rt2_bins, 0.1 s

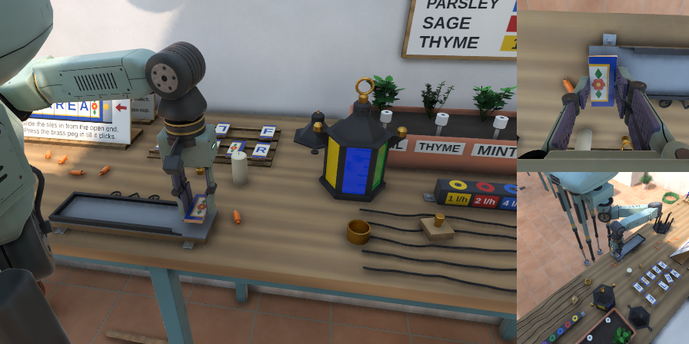R 492 -151 64, 1 -1 -100, 3 100 -1, 34. Base. Camera -25 -342 482, 82 12 -55, 13 -99 -3

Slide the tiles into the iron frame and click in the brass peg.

0 128 128 128 128 128 128 203 128 128 128
